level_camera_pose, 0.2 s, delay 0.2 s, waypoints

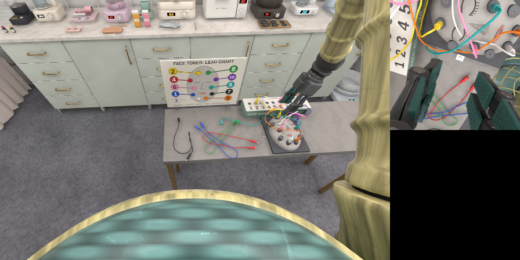R 425 602 594, -26 96 -3, 12 0 -99, 44. Base. Camera 809, 0 80 60, 100 0 0
R606650398474596497512500401044 B500500500

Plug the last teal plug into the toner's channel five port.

R591651403488599495538500407044
